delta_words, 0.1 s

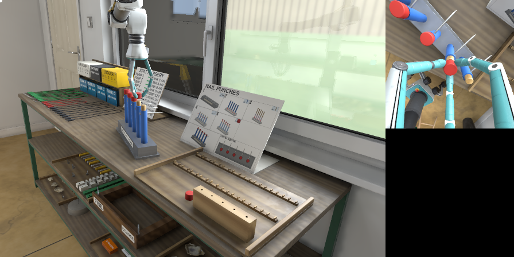R -214 270 1132, 0 100 0, 68 0 -73, 20, tips 0 -15 197, 14 9 199, -16 9 199. Base. Camera 509, 1 34 94, 100 -4 0

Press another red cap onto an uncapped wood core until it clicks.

R right 2 down 1 near 1 tipaway 0 close 15t500520493i467485485m534482484 B500500500
